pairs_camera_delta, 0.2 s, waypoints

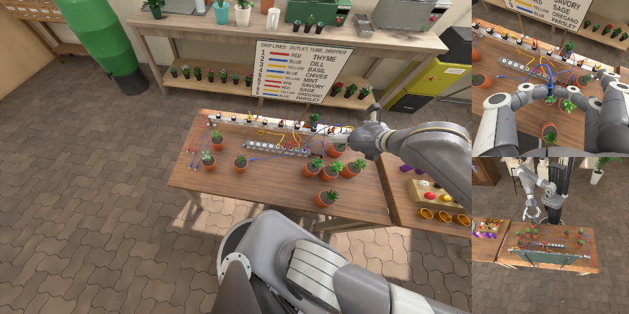R 403 -85 602, -4 -23 97, 99 -13 1, 6, tips 0 -17 159, 30 95 176, 0 13 161, -30 94 176. Base. Head 35 61. Camera 858, 0 -49 -87

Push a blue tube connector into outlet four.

position x=+7 y=+3 z=+0 rotation rx=-0.4 ry=-0.2 rz=-0.6 grip=-6 thumb thumb_x=+0 thumb_y=+16 thumb_z=-11 index index_x=+0 index_y=+0 index_z=+0 middle middle_x=+0 middle_y=-26 middle_z=-18 | base forward=+0 left=+0 turn_left=+0.0
